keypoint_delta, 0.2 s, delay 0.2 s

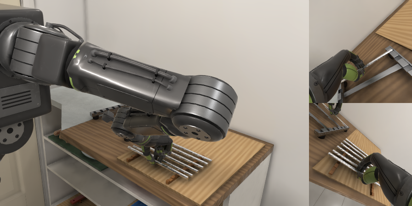R 22 490 767, 11 99 13, 65 -17 74, 4, tips 15 39 123, 24 57 125, 6 58 124, -10 40 60, -21 40 55. L -19 490 1143, 6 100 5, -76 8 -64, 4, tips 15 -39 123, 23 -58 125, 6 -58 124, -10 -40 59, -21 -40 54. Base. Camera 524, 1 37 93, 100 -4 0

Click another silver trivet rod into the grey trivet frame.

R499481499503499504498500497t502519493i498491497m500492496r500501497l500501497 L499492500505500503498501497t501488496i499506498m500506498r500499497l500499497
